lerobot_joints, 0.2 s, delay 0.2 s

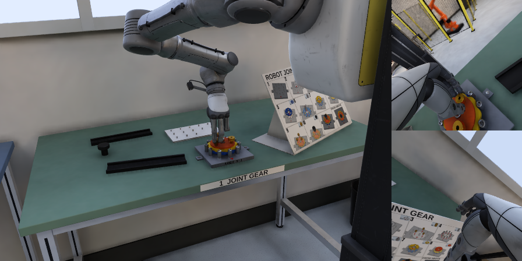R joints 46 89 -37 115 -108 66 -137, 559 -359 353, 0 0 -100, 100 0 0, 104, tips 9 -10 133, 25 112 135, 7 113 135, -11 113 131. L joints 70 38 -90 97 107 -87 -123, 490 150 77, 0 0 -100, 98 -21 0, 24, tips 15 -30 135, 26 -70 136, 7 -70 136, -11 -43 71. Torso joints 882. Base. Camera -458 552 514, 88 -30 -37, -35 -94 -5
{"right_j1.pos": 46.3, "right_j2.pos": 88.6, "right_j3.pos": -37.0, "right_j4.pos": 114.6, "right_j5.pos": -107.8, "right_j6.pos": 65.9, "right_j7.pos": -137.3, "right_grip.pos": 100, "right_thumb_x.pos": 8.8, "right_thumb_y.pos": -10.0, "right_thumb_z.pos": 133.1, "right_index_x.pos": 24.9, "right_index_y.pos": 112.3, "right_index_z.pos": 134.9, "right_middle_x.pos": 6.5, "right_middle_y.pos": 112.7, "right_middle_z.pos": 135.3, "right_ring_x.pos": -11.4, "right_ring_y.pos": 113.1, "right_ring_z.pos": 131.3, "left_j1.pos": 69.7, "left_j2.pos": 38.2, "left_j3.pos": -89.8, "left_j4.pos": 97.5, "left_j5.pos": 106.9, "left_j6.pos": -87.5, "left_j7.pos": -122.9, "left_grip.pos": 23, "left_thumb_x.pos": 15.2, "left_thumb_y.pos": -30.3, "left_thumb_z.pos": 134.6, "left_index_x.pos": 25.6, "left_index_y.pos": -70.2, "left_index_z.pos": 135.6, "left_middle_x.pos": 6.7, "left_middle_y.pos": -70.2, "left_middle_z.pos": 135.6, "left_ring_x.pos": -10.6, "left_ring_y.pos": -43.2, "left_ring_z.pos": 71.0, "t1.pos": 882.0, "forward.pos": 0.0, "left.pos": 0.0, "turn_left.pos": 0.0}

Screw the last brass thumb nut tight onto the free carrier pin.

{"right_j1.pos": 46.4, "right_j2.pos": 88.6, "right_j3.pos": -37.0, "right_j4.pos": 114.5, "right_j5.pos": -107.8, "right_j6.pos": 66.0, "right_j7.pos": -137.3, "right_grip.pos": 100, "right_thumb_x.pos": 8.8, "right_thumb_y.pos": -9.9, "right_thumb_z.pos": 133.1, "right_index_x.pos": 24.9, "right_index_y.pos": 112.2, "right_index_z.pos": 134.9, "right_middle_x.pos": 6.5, "right_middle_y.pos": 112.7, "right_middle_z.pos": 135.4, "right_ring_x.pos": -11.4, "right_ring_y.pos": 113.1, "right_ring_z.pos": 131.4, "left_j1.pos": 69.0, "left_j2.pos": 38.2, "left_j3.pos": -89.7, "left_j4.pos": 97.1, "left_j5.pos": 106.9, "left_j6.pos": -86.7, "left_j7.pos": -121.9, "left_grip.pos": 2, "left_thumb_x.pos": 16.7, "left_thumb_y.pos": -43.7, "left_thumb_z.pos": 131.0, "left_index_x.pos": 24.8, "left_index_y.pos": -63.7, "left_index_z.pos": 133.8, "left_middle_x.pos": 6.8, "left_middle_y.pos": -64.1, "left_middle_z.pos": 133.4, "left_ring_x.pos": -10.6, "left_ring_y.pos": -43.7, "left_ring_z.pos": 68.5, "t1.pos": 881.9, "forward.pos": 0.0, "left.pos": 0.0, "turn_left.pos": 0.0}
